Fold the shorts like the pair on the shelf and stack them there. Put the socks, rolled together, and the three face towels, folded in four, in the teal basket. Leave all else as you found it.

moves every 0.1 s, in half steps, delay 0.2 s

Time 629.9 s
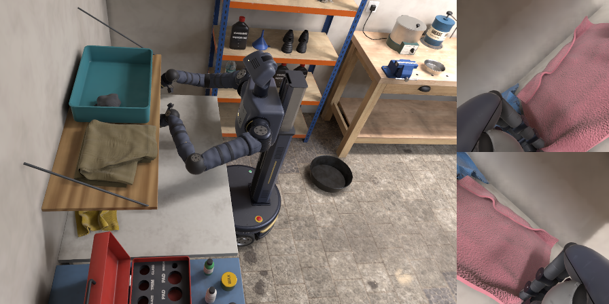C548 R426845642474596492407473474000t514537626i522551626m504553626r487547622l473549610e510842704 L433845581473596501596527496000t514463625i519448626m505450625r488454622l472451609e503807505

hold
L502500500
hold
hold
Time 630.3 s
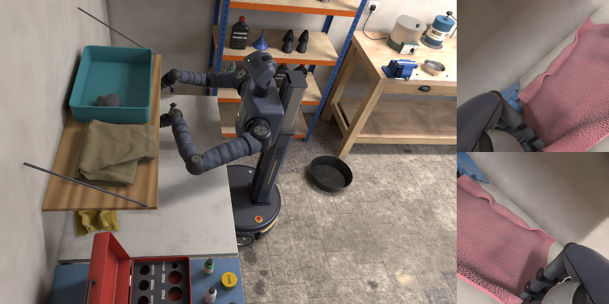C548 R427844643474596493407473474000t514538626i522551626m504553626r487547622l473549610e511843705 L435844581473596501596527497000t514463625i519448626m505450625r488454622l472451609e503808504

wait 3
B499500500
B491500500
B478500500
B463500500
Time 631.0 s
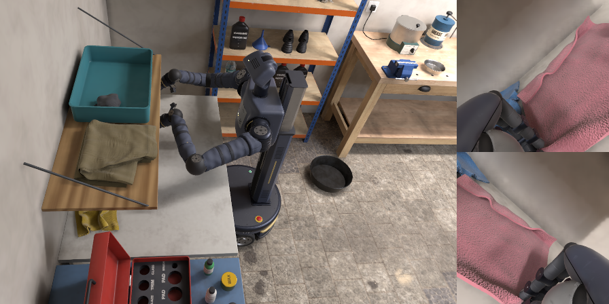C548 R428845643474596493407473474000t514538626i522551626m504553626r487547622l473549610e512843705 L435845581474596501596526497000t514463625i519448626m505450625r488454622l472451609e504808504

B452500499
B444500499
B440500499
B441500499
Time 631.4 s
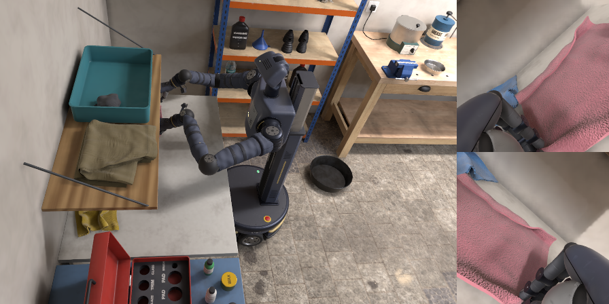C548 R448844645474596493407473475000t514538626i522551626m504553626r487547622l473549610e531843708 L455844583473596501596527496000t514463625i519448626m505450625r488454622l472451609e523808507

B447500499
B456500500
B468500500
B482500500
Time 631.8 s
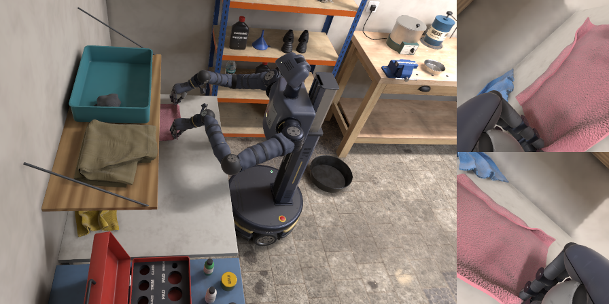C548 R471844648474596493407473475000t514538626i522551626m504553626r487547622l473549610e554843710 L478844586473596501596527496000t514463625i519448626m505450625r488454622l472451609e546808509

hold
hold
hold
hold
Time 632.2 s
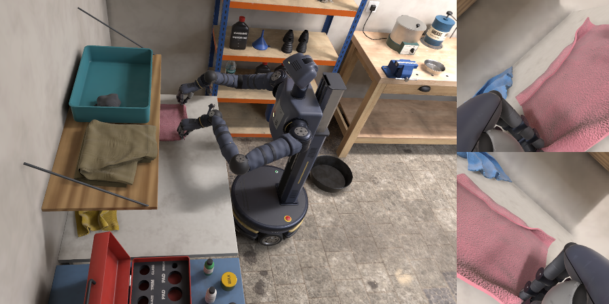C548 R475845649474596493407473475000t514538626i522551626m504553626r487547622l473549610e558843711 L482845586473596501596527496000t514463625i519448626m505450625r488454622l472451609e550808510

hold
hold
hold
hold
